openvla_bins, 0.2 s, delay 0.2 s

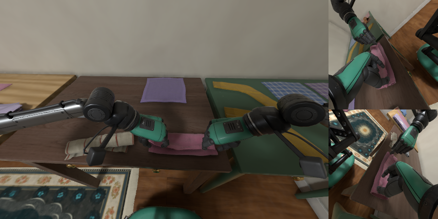R 163 128 366, 2 63 78, -100 -4 6, 19, tips 15 23 125, 15 71 126, 7 43 74, -10 40 66, -21 39 60. L -28 122 375, 3 62 78, -100 -1 4, 18, tips 15 -24 124, 15 -70 125, 7 -43 74, -10 -40 66, -21 -39 60. Base. Head 3 32. Camera 1191, -1 -69 -72

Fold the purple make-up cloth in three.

128 128 128 128 128 128 49 128 128 128 128 128 128 128 128 128 128 128 128 128 128 128 128 128 127 126 129 127 50 128 128 128 128 128 128 128 128 128 128 128 128 128 128 128 128 128 128 128 128
